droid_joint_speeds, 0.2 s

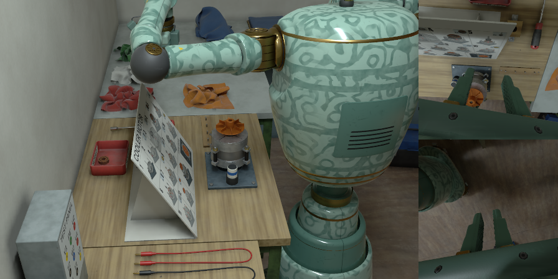R joints 98 44 -95 117 121 -103 31, 423 -171 196, 0 0 -100, 96 -28 0, 16. L joints 86 115 -59 131 154 -128 136, 235 466 328, 0 0 -100, 94 -33 1, 44. Torso joints 329. Base. Camera -1140 641 946, 83 -18 -53, -22 -98 -1

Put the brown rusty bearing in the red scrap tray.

done
